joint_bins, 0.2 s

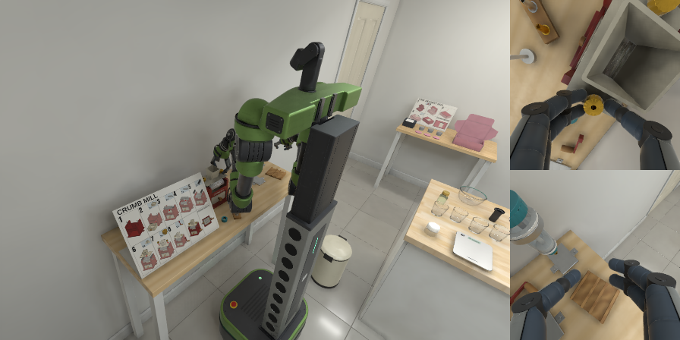R joints 58 -12 141 51 -99 80, 371 -469 197, 49 -41 -77, -64 -77 -1, 36, tips 0 -27 145, 12 26 146, -12 26 146. L joints -39 12 119 -37 -107 -135, 456 0 171, 0 -1 -100, 90 43 0, 22, tips 0 20 145, 12 -19 146, -12 -19 146. Torso joints 712. Base. Camera -428 885 981, 50 -68 -53, -76 -64 11

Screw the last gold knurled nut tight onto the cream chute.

128 128 128 128 128 128 72 128 128 128 128 128 128 128 128 128 128 128 127 128 128 129 31 128 124 128 128 130 128 128 130 128 128 128 128 128
